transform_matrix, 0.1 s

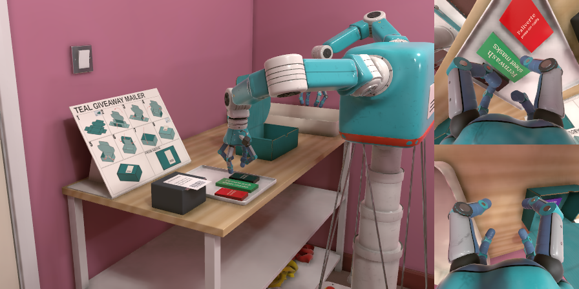R 372 -258 163, 6 27 -96, 73 65 23, 70, tips 0 -41 123, 41 0 123, 0 42 123, -41 0 123. L 363 415 72, 0 1 -100, -1 100 1, 61, tips 0 38 123, 19 0 91, 0 -36 123, -20 0 91. Base. Camera -304 1642 535, 50 -82 -27, -86 -52 0
right matrix: -0.685 0.725 0.064 0.372 0.712 0.650 0.266 -0.258 0.152 0.228 -0.962 0.163; gripper: 0.070; thumb: 0.000 -0.041 0.123; index: 0.041 0.000 0.123; middle: 0.000 0.042 0.123; ring: -0.041 0.000 0.123
left matrix: -1.000 -0.008 0.003 0.363 -0.008 1.000 0.007 0.415 -0.003 0.007 -1.000 0.072; gripper: 0.061; thumb: 0.000 0.038 0.123; index: 0.019 0.000 0.091; middle: 0.000 -0.036 0.123; ring: -0.020 0.000 0.091
base: 0.000 0.000 0.000

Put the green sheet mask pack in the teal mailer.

right index: 0.042 0.000 0.123
left matrix: -1.000 -0.004 0.002 0.351 -0.004 1.000 0.007 0.413 -0.002 0.007 -1.000 0.066; thumb: 0.000 0.037 0.123; index: 0.020 0.000 0.091
